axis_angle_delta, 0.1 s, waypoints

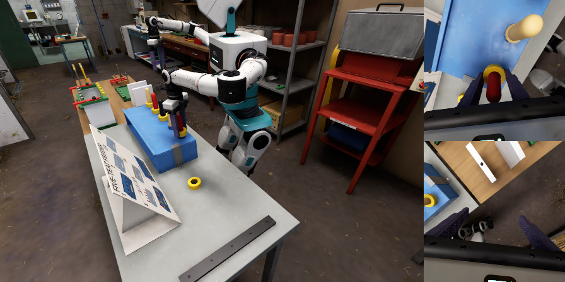R 400 -440 275, 0 0 -100, -50 -87 0, 128. L 396 211 138, 0 0 -100, -67 -74 0, 53. Base. Camera 483 1038 643, -22 -79 -57, -95 30 -4

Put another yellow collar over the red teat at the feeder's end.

right position: 0.0 0.0 0.0; rotation: 0.20 0.31 0.93 0.7
left position: 0.0 0.1 -0.2; rotation: 0.00 0.00 -1.00 39.5; gripper: 4.5
